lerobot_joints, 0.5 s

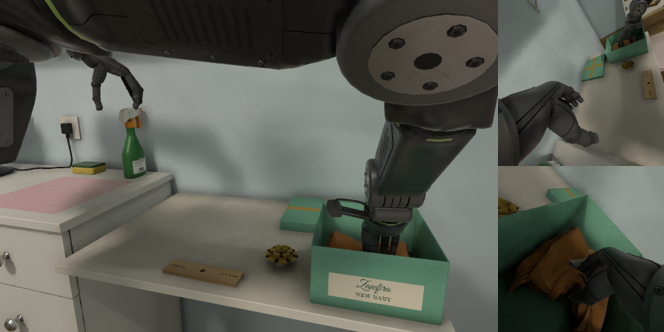R joints 73 78 -109 90 83 -20 3, 476 -444 25, -4 -1 -100, 97 22 -5, 32, tips 13 19 104, 17 64 105, 4 63 105, -10 58 102, -23 59 91. L joints 110 51 -92 140 77 -67 57, 382 73 312, 0 0 -100, -80 61 0, 59, tips 12 -3 105, 18 -75 106, 3 -75 105, -11 -76 103, -23 -77 91. Torso joints 734. Base. Camera -58 -512 326, 84 50 -22, 50 -86 -2
{"right_j1.pos": 73.0, "right_j2.pos": 77.9, "right_j3.pos": -109.1, "right_j4.pos": 90.0, "right_j5.pos": 83.0, "right_j6.pos": -19.9, "right_j7.pos": 3.3, "right_grip.pos": 40, "right_thumb_x.pos": 12.6, "right_thumb_y.pos": 18.9, "right_thumb_z.pos": 104.5, "right_index_x.pos": 17.4, "right_index_y.pos": 63.7, "right_index_z.pos": 105.4, "right_middle_x.pos": 3.7, "right_middle_y.pos": 63.5, "right_middle_z.pos": 105.4, "right_ring_x.pos": -10.2, "right_ring_y.pos": 57.5, "right_ring_z.pos": 102.4, "right_little_x.pos": -23.0, "right_little_y.pos": 59.2, "right_little_z.pos": 91.5, "left_j1.pos": 109.6, "left_j2.pos": 51.5, "left_j3.pos": -92.3, "left_j4.pos": 139.8, "left_j5.pos": 77.0, "left_j6.pos": -66.8, "left_j7.pos": 57.3, "left_grip.pos": 73, "left_thumb_x.pos": 12.4, "left_thumb_y.pos": -3.5, "left_thumb_z.pos": 104.6, "left_index_x.pos": 17.8, "left_index_y.pos": -75.3, "left_index_z.pos": 105.5, "left_middle_x.pos": 3.1, "left_middle_y.pos": -75.3, "left_middle_z.pos": 105.3, "left_ring_x.pos": -10.8, "left_ring_y.pos": -75.7, "left_ring_z.pos": 102.6, "left_little_x.pos": -23.1, "left_little_y.pos": -77.1, "left_little_z.pos": 91.0, "t1.pos": 734.1, "forward.pos": 0.0, "left.pos": 0.0, "turn_left.pos": 0.0}

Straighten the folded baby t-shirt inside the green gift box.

{"right_j1.pos": 75.0, "right_j2.pos": 75.4, "right_j3.pos": -108.2, "right_j4.pos": 87.6, "right_j5.pos": 86.4, "right_j6.pos": -29.9, "right_j7.pos": 1.3, "right_grip.pos": 39, "right_thumb_x.pos": 12.5, "right_thumb_y.pos": 19.1, "right_thumb_z.pos": 104.4, "right_index_x.pos": 17.4, "right_index_y.pos": 63.2, "right_index_z.pos": 105.4, "right_middle_x.pos": 3.6, "right_middle_y.pos": 63.1, "right_middle_z.pos": 105.2, "right_ring_x.pos": -10.2, "right_ring_y.pos": 57.0, "right_ring_z.pos": 102.3, "right_little_x.pos": -23.1, "right_little_y.pos": 59.5, "right_little_z.pos": 91.4, "left_j1.pos": 109.6, "left_j2.pos": 51.5, "left_j3.pos": -92.3, "left_j4.pos": 139.9, "left_j5.pos": 77.1, "left_j6.pos": -66.8, "left_j7.pos": 57.3, "left_grip.pos": 74, "left_thumb_x.pos": 12.5, "left_thumb_y.pos": -3.5, "left_thumb_z.pos": 104.6, "left_index_x.pos": 17.7, "left_index_y.pos": -74.9, "left_index_z.pos": 105.5, "left_middle_x.pos": 3.0, "left_middle_y.pos": -75.5, "left_middle_z.pos": 105.3, "left_ring_x.pos": -10.7, "left_ring_y.pos": -75.3, "left_ring_z.pos": 102.6, "left_little_x.pos": -23.0, "left_little_y.pos": -77.6, "left_little_z.pos": 91.1, "t1.pos": 734.0, "forward.pos": -0.1, "left.pos": 0.0, "turn_left.pos": 0.0}
